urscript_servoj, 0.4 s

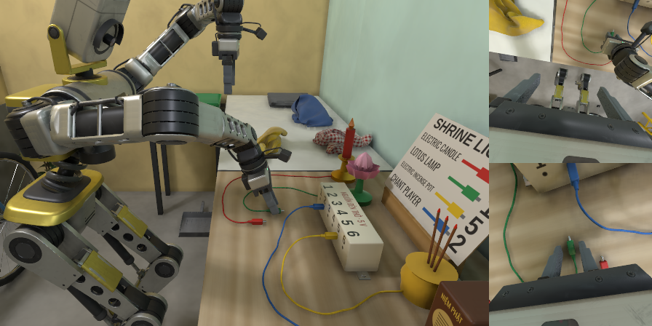R joints 104 20 -120 96 -106 58 -96, 522 -63 22, 42 1 -91, 1 -100 -1, 32. L joints 134 27 -103 91 -51 98 -117, 393 95 308, 0 0 -100, 0 -100 0, 110. Torso joints 282. Base. Camera 463 -799 478, -3 91 -41, 100 4 1
servoj([1.8080, 0.3413, -2.0868, 1.6830, -1.8568, 1.0187, -1.6776]) # right
rq_move(182) # right
servoj([2.3458, 0.4710, -1.7902, 1.5948, -0.8854, 1.7101, -2.0451]) # left
rq_move(0) # left
set_torso([0.282])
set_base([0.000, 0.000, 0.0000])

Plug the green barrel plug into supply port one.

servoj([1.7986, 0.3386, -2.0916, 1.6768, -1.8671, 1.0115, -1.6727]) # right
rq_move(255) # right
set_base([0.000, 0.000, 0.0003])
